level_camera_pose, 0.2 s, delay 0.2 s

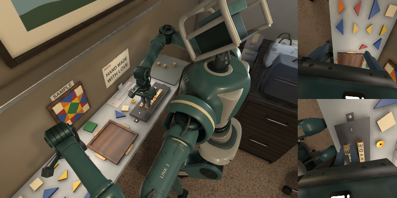R -17 730 641, 10 99 -6, -86 12 49, 17. L -256 638 265, -1 100 0, -77 -1 63, 110. Base. Camera 802, -1 73 68, 100 1 0
R496683410510599494414512549017 L436660316499600500423499563110 B500500500

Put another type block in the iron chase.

R496687411510599494414512550009
